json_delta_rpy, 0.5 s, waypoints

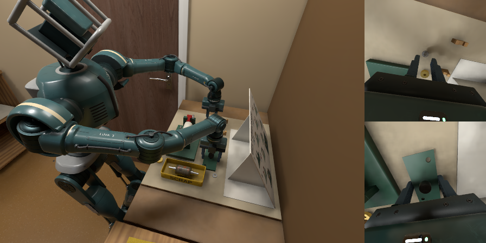R 557 44 27, 0 0 -100, 100 -10 0, 62. L 540 283 69, 0 0 -100, 100 -10 0, 29. Base. Camera 512 -564 715, -12 77 -63, 99 17 2

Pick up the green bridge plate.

{"right": {"position": {"x": -13.5, "y": 8.9, "z": 113.1}, "grip": 0.48}}
